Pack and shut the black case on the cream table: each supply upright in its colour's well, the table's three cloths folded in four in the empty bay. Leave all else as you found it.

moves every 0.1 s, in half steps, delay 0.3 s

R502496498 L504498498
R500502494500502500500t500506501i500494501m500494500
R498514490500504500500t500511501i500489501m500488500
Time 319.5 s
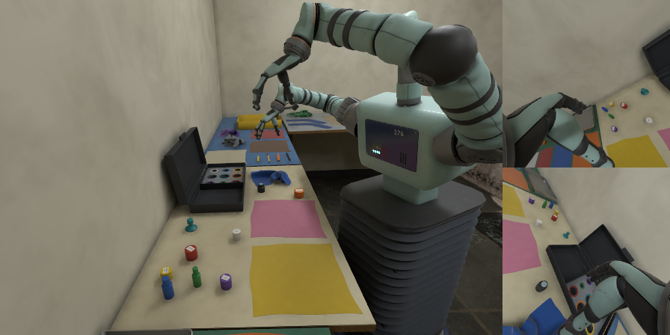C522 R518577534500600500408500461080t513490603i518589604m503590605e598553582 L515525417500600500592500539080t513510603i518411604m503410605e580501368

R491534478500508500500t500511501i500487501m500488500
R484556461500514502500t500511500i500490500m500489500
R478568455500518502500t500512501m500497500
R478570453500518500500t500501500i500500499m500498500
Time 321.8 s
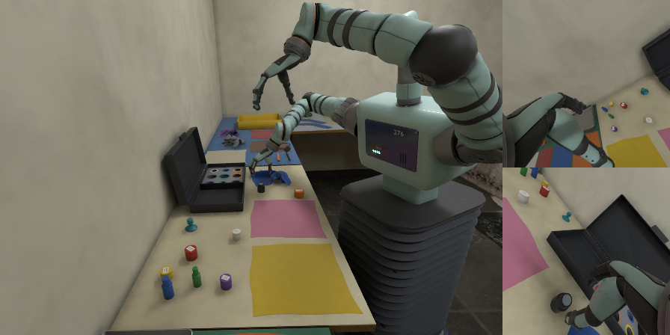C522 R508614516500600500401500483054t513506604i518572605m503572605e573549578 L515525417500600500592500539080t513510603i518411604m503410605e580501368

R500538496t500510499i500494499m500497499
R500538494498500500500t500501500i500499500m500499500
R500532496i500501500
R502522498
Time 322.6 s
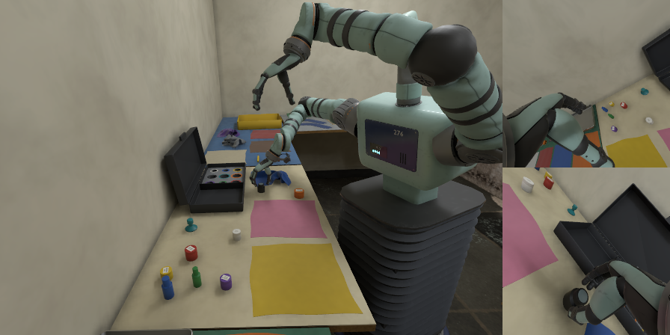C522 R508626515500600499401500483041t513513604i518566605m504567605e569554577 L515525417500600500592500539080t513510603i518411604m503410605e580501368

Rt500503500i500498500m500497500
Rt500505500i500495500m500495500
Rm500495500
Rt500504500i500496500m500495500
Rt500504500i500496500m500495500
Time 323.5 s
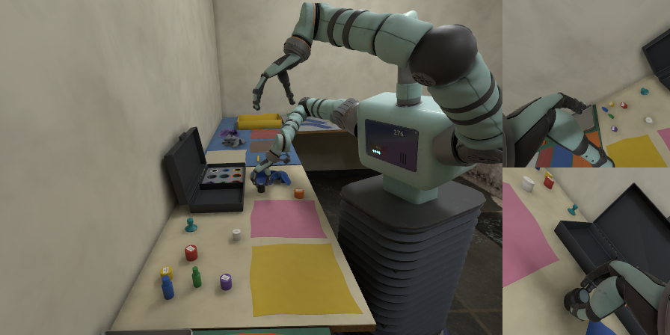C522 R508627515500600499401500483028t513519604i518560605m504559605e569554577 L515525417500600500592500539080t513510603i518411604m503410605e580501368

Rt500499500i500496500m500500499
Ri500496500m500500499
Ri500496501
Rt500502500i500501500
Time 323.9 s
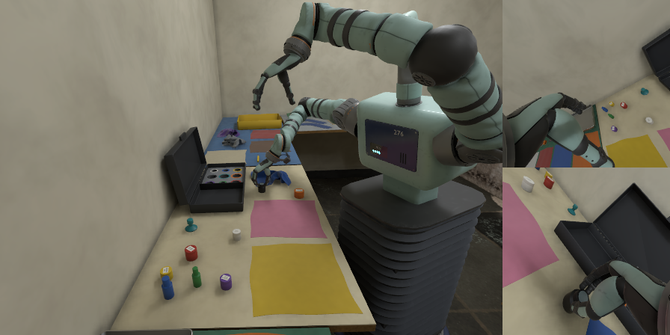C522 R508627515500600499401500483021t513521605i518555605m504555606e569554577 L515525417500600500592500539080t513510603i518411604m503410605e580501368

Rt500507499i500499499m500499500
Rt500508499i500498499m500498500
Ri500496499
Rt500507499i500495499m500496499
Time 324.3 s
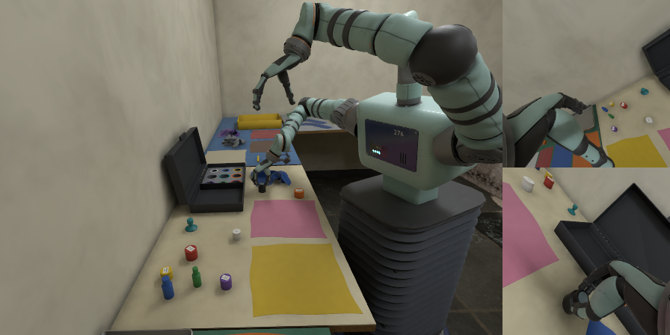C522 R508627515500600499401500483022t513520605i518553606m504555605e569554577 L515525417500600500592500539080t513510603i518411604m503410605e580501368

Rt501508498i499494498
hold
Rt501511497i499493498m500495498
Re506514502
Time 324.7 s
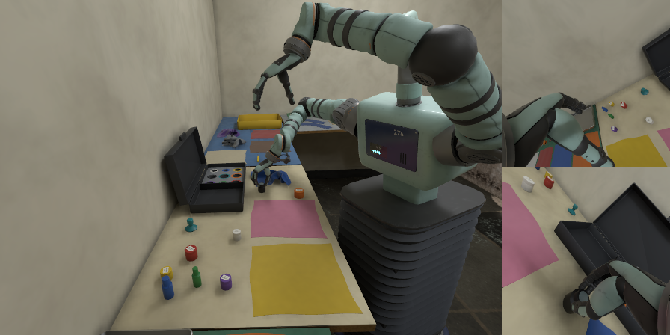C522 R508627515500600499401500483019t513522605i518553605m503555605e569554577 L515525417500600500592500539080t513510603i518411604m503410605e580501368

Re514534503
R502494500t500511497i500493498e516536503
R502484500m501495498e508516500
R500468500t500512497
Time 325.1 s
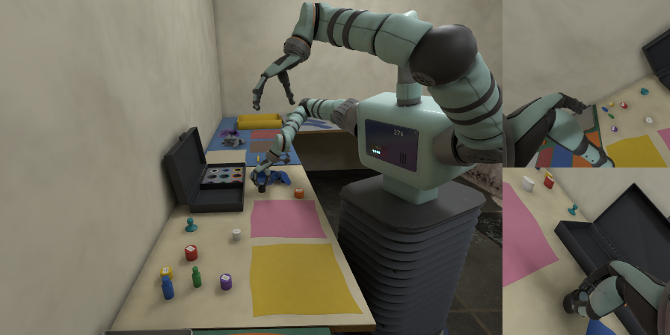C522 R508627515500600499401500483018t513522604i517552605m503555605e569556577 L515525417500600500592500539080t513510603i518411604m503410605e580501368

R498442502500502500500
R490422508
R471432521502508500500t501513496i500492497m500494498
R449454532502514500500t501514496
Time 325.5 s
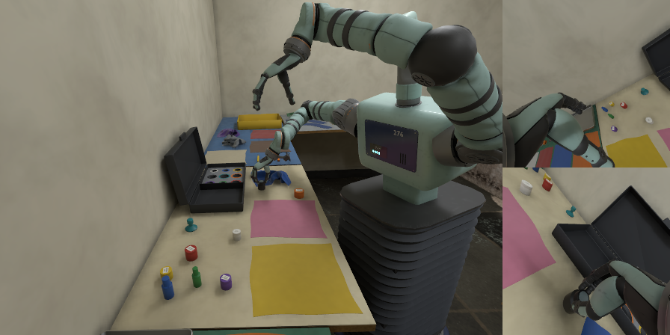C522 R507624515500600499401500483018t513522604i518552605m504555605e572559578 L515525417500600500592500539080t513510603i518411604m503410605e580501368

R434476541500516500500
R428490547500518500500i499493498
R426494547500520502500
R426496545502520502500
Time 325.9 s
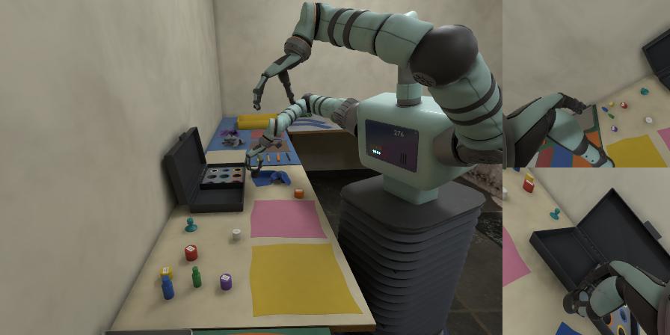C522 R501611519500600500401500489018t513522604i518551605m504555605e571550578 L515525417500600500592500539080t513510603i518411604m503410605e580501368

R428498545502520500500
R428494549502520502500e451472472
R428492551502522502500e465526487
R428494551500520502500
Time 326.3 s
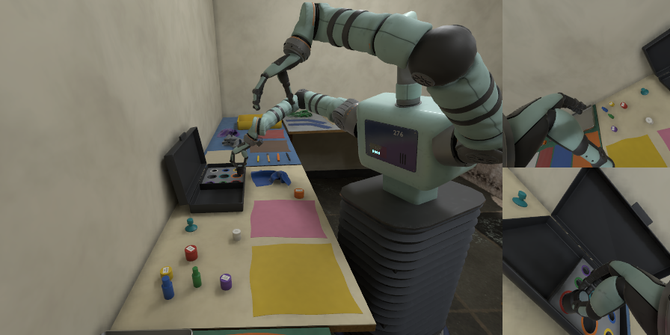C522 R482610530501600500400501505018t513522604i518552605m503555605e563545574 L515525417500600500592500539080t513510603i518411604m503410605e580501368

R428498547500520502500
R428500545502520502500
R428506543502518500500
R432514539502518500500
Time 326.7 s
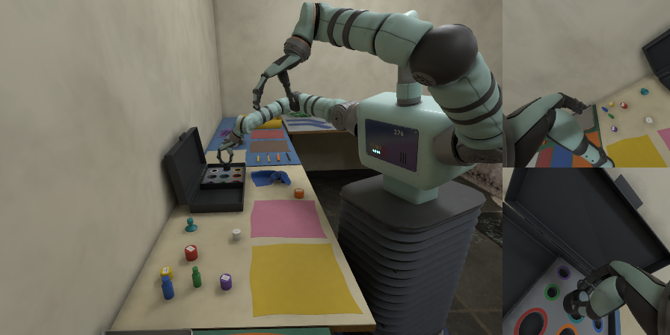C522 R465609542500600499402501521018t513522604i518552605m503555605e555547570 L515525417500600500592500539080t513510603i518411604m503410605e580501368

R453532528504512502500
R473546515504506502500
R490542508
R498526502
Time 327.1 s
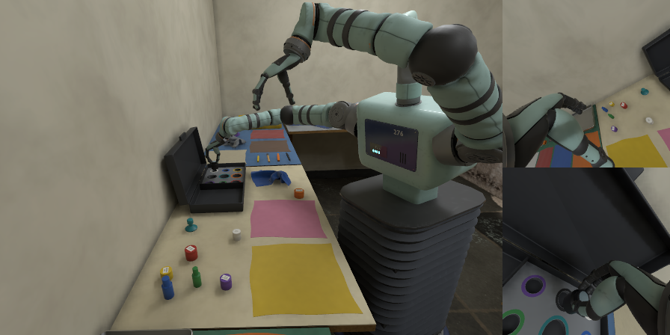C522 R450612551501600499406501534018t513522604i518552605m503555605e545561563 L515525417500600500592500539080t513510603i518411604m503410605e580501368

R502510500
hold
hold
hold
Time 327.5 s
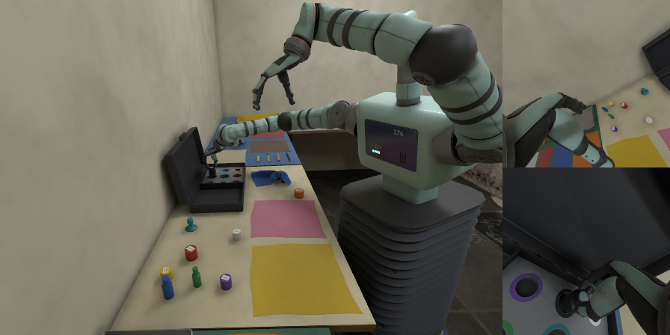C522 R447620553501600500406501535018t513522604i518552605m503555605e542567559 L515525417500600500592500539080t513510603i518411604m503410605e580501368

R502498498
R500500496
R500502496
R500504498t502514497m500493498
R502506498
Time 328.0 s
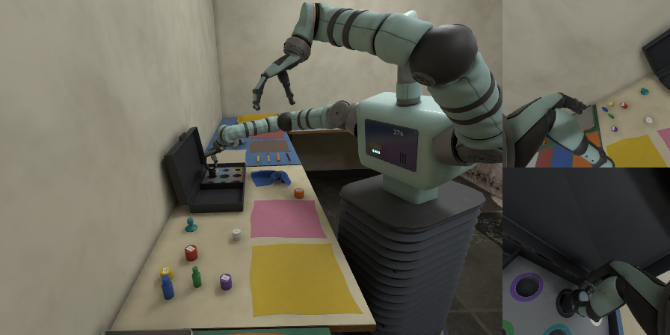C522 R447621553500600501406500535018t513522604i518552605m503555605e542568559 L515525417500600500592500539080t513510603i518411604m503410605e580501368

R504508498
R504508500
R502506500
R502504498
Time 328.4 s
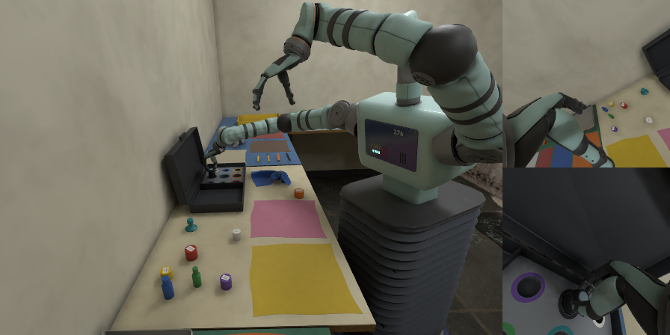C522 R446623552500600501406500535018t513522605i518552605m503554605e541569558 L515525417500600500592500539080t513510603i518411604m503410605e580501368

R502504498
R504502498
hold
R502498500
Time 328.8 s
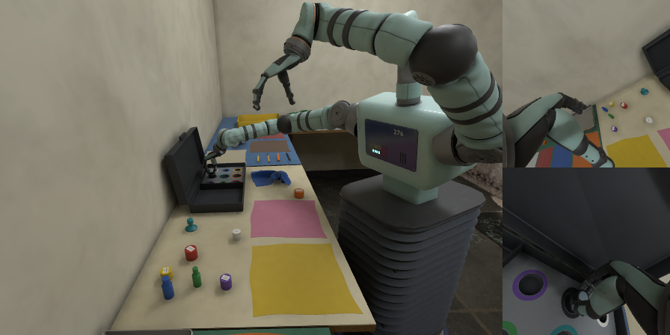C522 R446625552500600500406500535018t514522605i518552605m503554605e541571558 L515525417500600500592500539080t513510603i518411604m503410605e580501368

R502498500
hold
Rt500508498i500495499m500496499
Rt500501500i500499500m500499500
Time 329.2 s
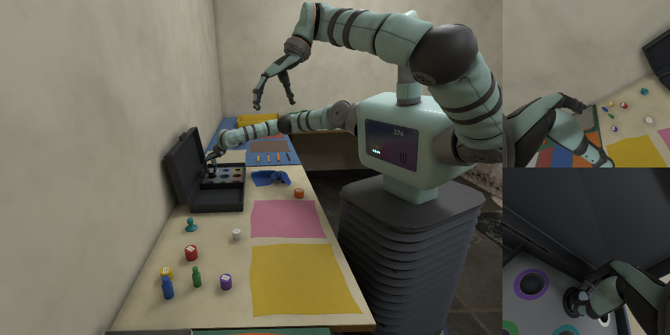C522 R446626552500600501406500535018t514522605i518552605m503554605e541571558 L515525417500600500592500539080t513510603i518411604m503410605e580501368

Rt500499500i500501500m500501500
Rt500499500i500502500m500502500
Rt500499500i500502500m500502500
Rt500498500i500503500m500503500
Rt500494500i500508500m500507500
Rt499495500
Rt499497500
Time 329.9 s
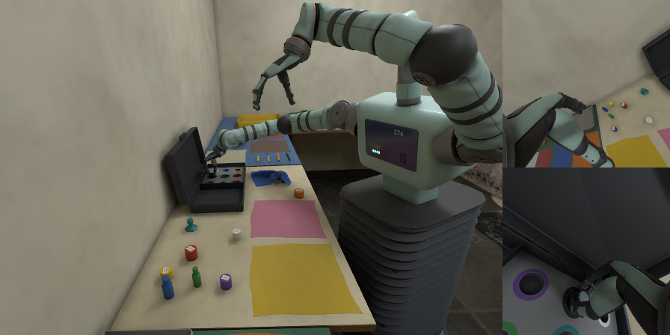C522 R446626552500600501406500535022t514520605i518554605m503556606e541571558 L515525417500600500592500539080t513510603i518411604m503410605e580501368

Rm501501500
Ri500501500
hold
hold
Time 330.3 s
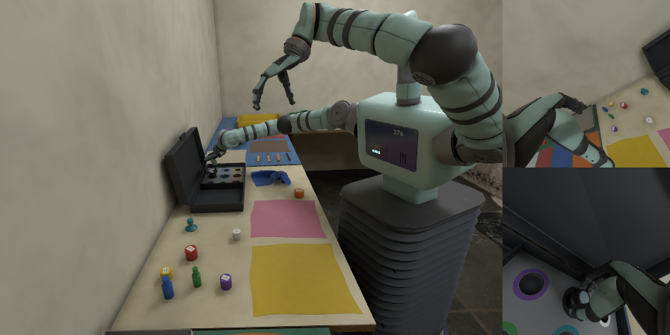C522 R446626552500600501406500535034t513515605i518562605m503563606e541571558 L515525417500600500592500539080t513510603i518411604m503410605e580501368

hold
R502482498t500497500i500504500m500503500
R504466498t500492500i500509500m500509500
R508438498500498500500t500488500i499513500m500512500
R514420499500494500500
R528436497500482500500i500505500
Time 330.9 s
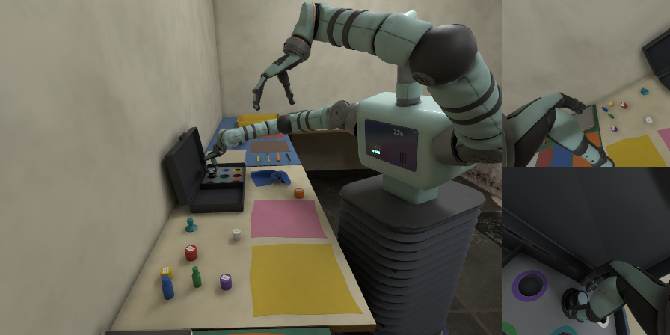C522 R446625552500600501406500535036t513515605i518563605m504563606e541570558 L515525417500600500592500539080t513510603i518411604m503410605e580501368

R544462494498472500500
R552480490498468500500
R552488490500466500500
R552490490500466500500
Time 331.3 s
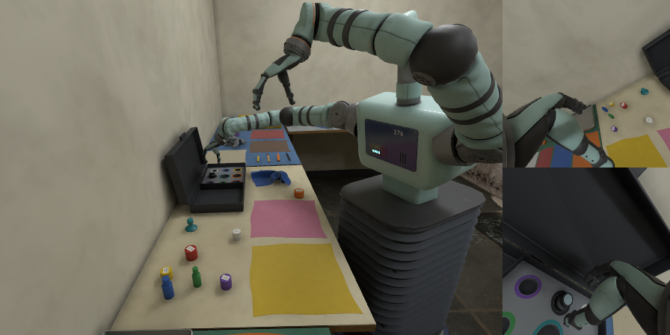C522 R450611552500600501404500526059t513504605i518575606m504575606e544562563 L515525417500600500592500539080t513510603i518411604m503410605e580501368

R552490490498466500500
R552490490498466498500
R552490490500468498500
R552490490500468500500
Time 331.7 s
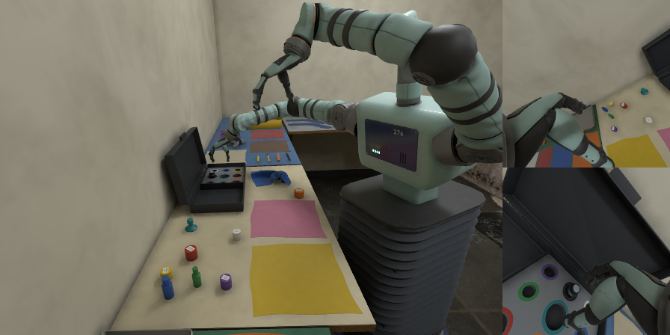C522 R461609550499600501400499501060t513503605i518575606m504575606e554553570 L515525417500600500592500539080t513510603i518411604m503410605e580501368

R554492492498466500500
R554490492498466500500
R552490492498468500500
R553492488500468500500
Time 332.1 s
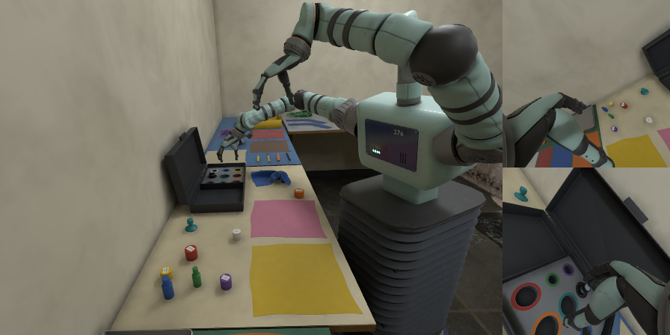C522 R472608547500600501403500476060t513503605i518575606m504575606e562545574 L515525417500600500592500539080t513510603i518411604m503410605e580501368

R551494484500466500500
R549498478500466498500
R547502472500466498500
R547504470500468500500
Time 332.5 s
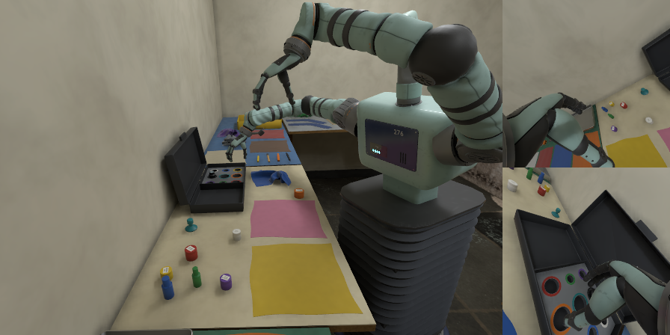C522 R483606545499600500412499453060t513503605i518575606m504575606e572553578 L515525417500600500592500539080t513510603i518411604m503410605e580501368

R547504470498468500500
R547504468498466500500
R547504468500466500500
R547504468500468498500
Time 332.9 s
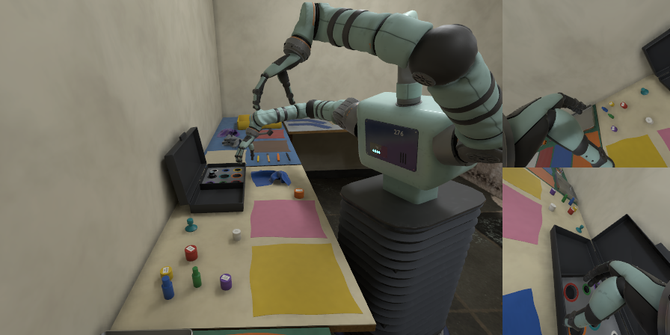C522 R493608539499600500426499432060t513503605i518575606m504575606e577558579 L515525417500600500592500539080t513510603i518411604m503410605e580501368

R547504468500468498500
R547504470500466500500
R545504470500466500500
R545504470500468498500
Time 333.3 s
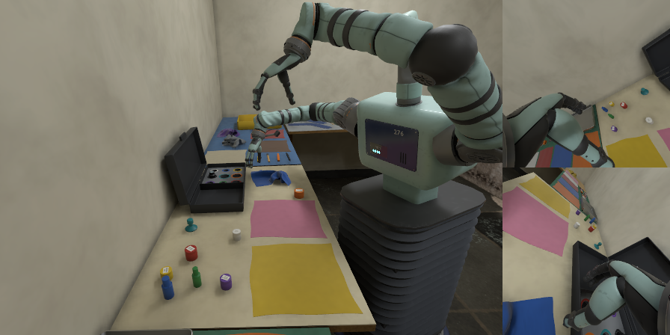C522 R503609533499600500446500416060t513503605i518575606m504575606e581562580 L515525417500600500592500539080t513510603i518411604m503410605e580501368

R547504470500468498500
R549504468500468500500
R551504464500468500500
R560504456498472498500
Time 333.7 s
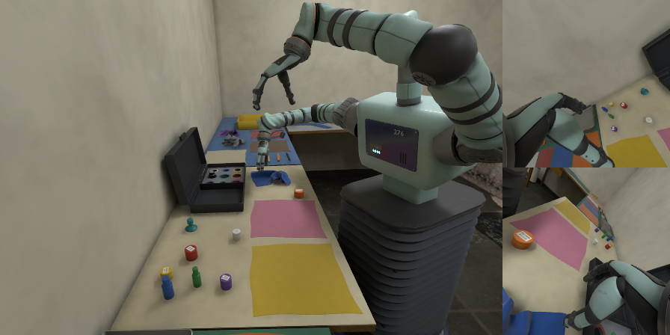C522 R511611527499600500466500406060t513503605i518575606m504575606e583563580 L515525417500600500592500539080t513510603i518411604m503410605e580501368

R570504449500476498500
R574504445500480500500
R574504445498484500500
R576506443498486500500
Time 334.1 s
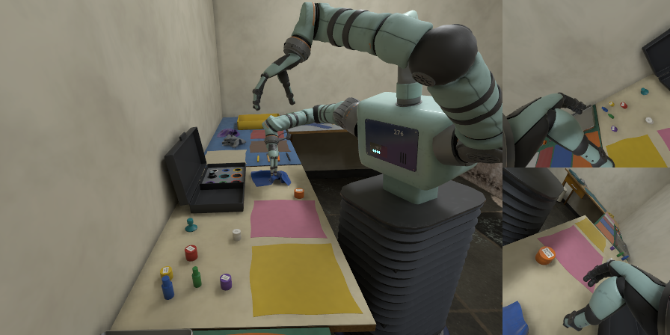C522 R524613517500600500491500400060t513503605i518575606m504575606e585565580 L515525417500600500592500539080t513510603i518411604m503410605e580501368

R572510445500488498500
R556524458500490498500
R539538472498492500500
R521534483
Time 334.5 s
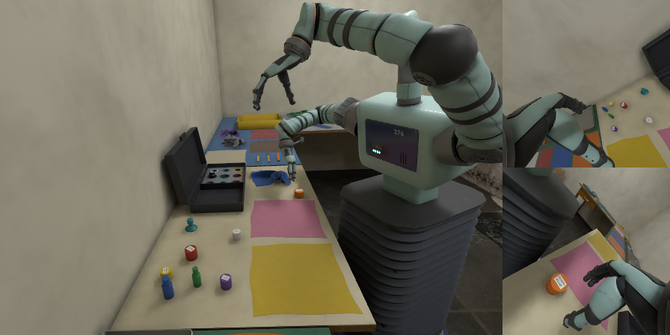C522 R541615505499600500503500400060t513503605i518575606m504575606e588566580 L515525417500600500592500539080t513510603i518411604m503410605e580501368

R508522494
R504510498
hold
hold
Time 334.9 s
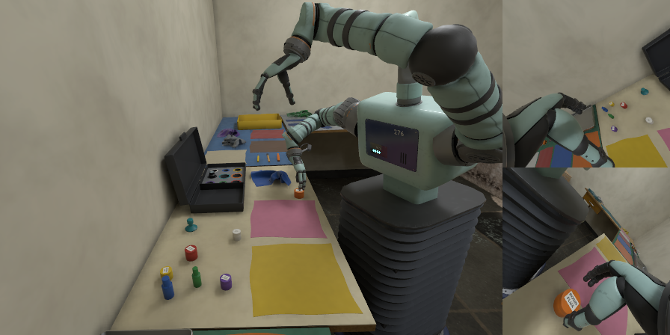C522 R547622500500600499508499400060t513503605i518575606m504575606e588569579 L515525417500600500592500539080t513510603i518411604m503410605e580501368

hold
R502504500502500500500t500502500i500497500m500498500
R502512502
R502520502t500502500
R502524500
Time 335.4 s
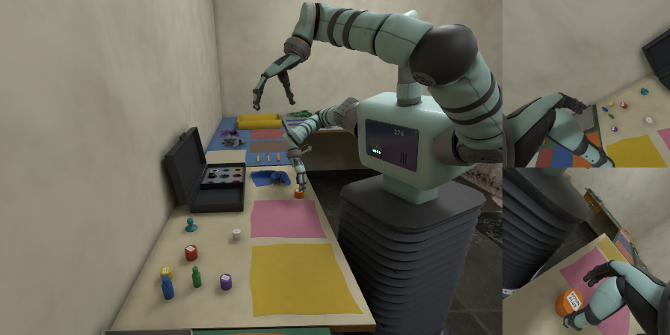C522 R548623500500600499508499400060t513503605i518575606m504575606e589570579 L515525417500600500592500539080t513510603i518411604m503410605e580501368

R502518500t500505500i500497500m500497499
R502510500t500499500i500501500m500500499
R502504500502500500500t500503500i500497500m500498500
Rt500499500i500501500m500501501
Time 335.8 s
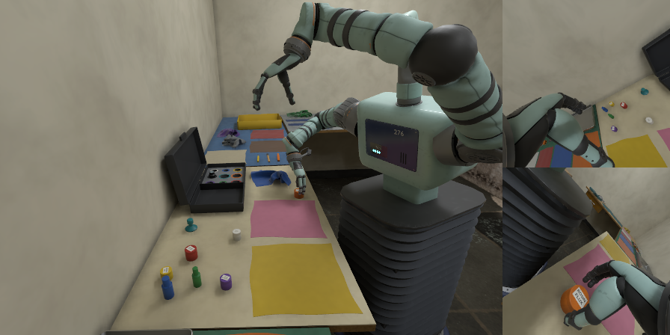C522 R548628500500600500508500400056t513505605i518573606m504573606e589573578 L515525417500600500592500539080t513510603i518411604m503410605e580501368

R502496498
Rm500501500
Rt500500499i500498500m500497500
Rt500503500i500496500m500495500
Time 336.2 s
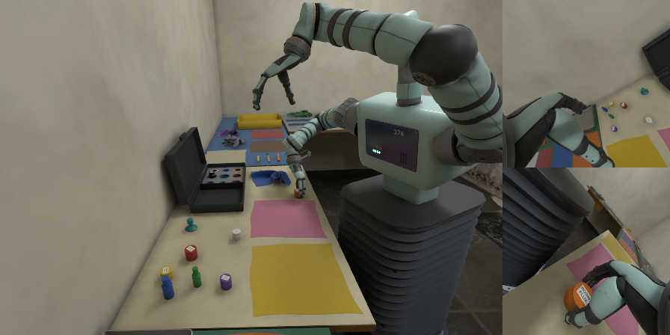C522 R547630500500600501508501400052t513507605i518571606m504572605e589574578 L515525417500600500592500539080t513510603i518411604m503410605e580501368

Rm500495500
Rt500505500i500496500m500495500
Ri500495500m500494500
Rt499504500i500495500m500494500
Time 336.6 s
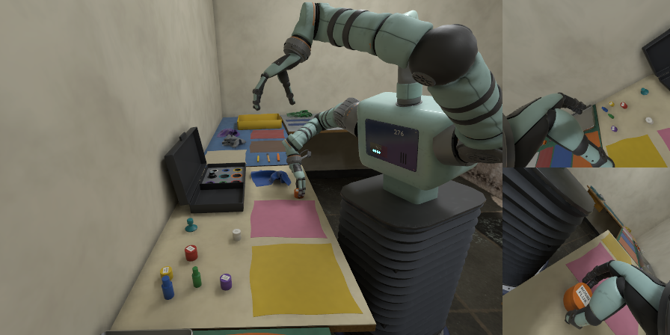C522 R547629500500600501508501400049t513507605i518569606m504569606e588574578 L515525417500600500592500539080t513510603i518411604m503410605e580501368

Rt499504500i500495500m500494500
Rt500504500i500494500m500494500
Rt500499500i500494500m500499500
Rt500502500i500498500m500498499
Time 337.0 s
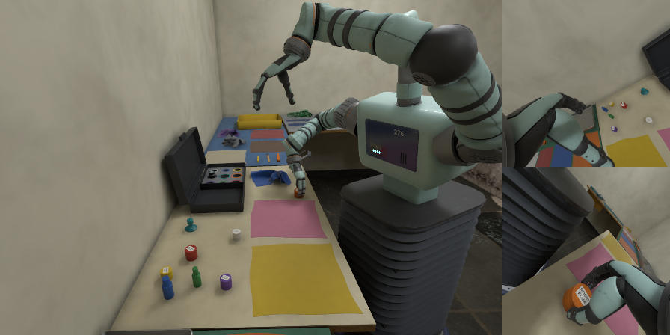C522 R547629500500600501508501400039t513512605i518564606m504563606e588574578 L515525417500600500592500539080t513510603i518411604m503410605e580501368

Rt500508499i500497499m500497499
Rt501514498i499494498m500496498
Rt501512499m500496499
Rm500495499
hold
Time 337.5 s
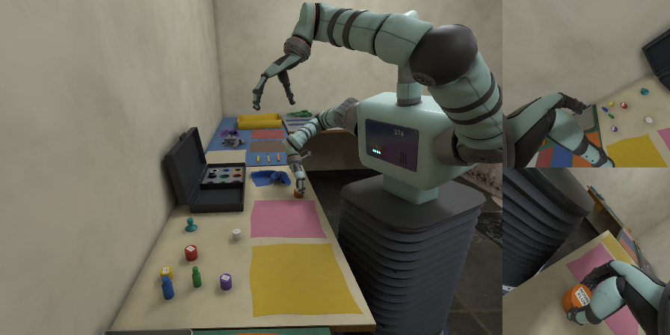C522 R547629500500600501508501400037t513511605i518561606m504561606e588574578 L515525417500600500592500539080t513510603i518411604m503410605e580501368

Rt500511498
hold
R502496500
R500484500
R496468502
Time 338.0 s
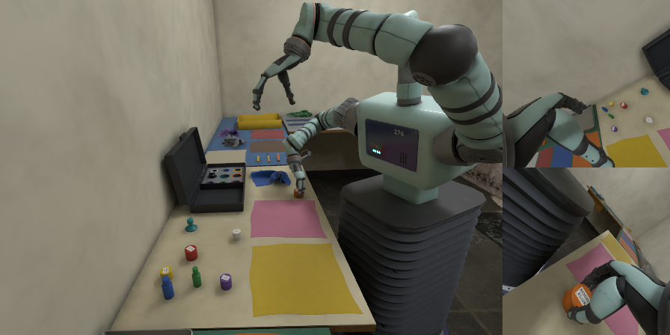C522 R547629500500600501508501400036t513512605i517560605m503561606e588574578 L515525417500600500592500539080t513510603i518411604m503410605e580501368

R486444509
R475428519
R457444534
R438468548t501514498i500492498m500494498
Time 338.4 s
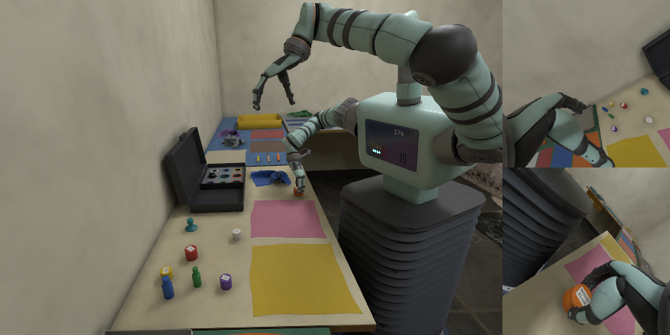C522 R547627500500600501508501400036t512512604i517560605m503561606e588571579 L515525417500600500592500539080t513510603i518411604m503410605e580501368

R430480555t501515498i500491498e482496499
R430484557t501516497
R432486555
R432486555
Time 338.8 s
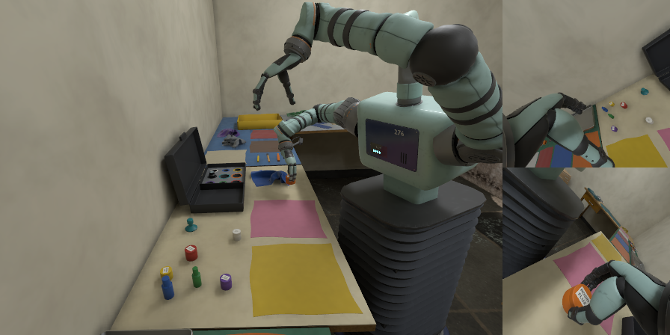C522 R537615508500600501508501400035t512512604i517560605m503561606e585563580 L515525417500600500592500539080t513510603i518411604m503410605e580501368

R430488555
R430490555500502502500
R428492555502506502500
R428494555502510500500
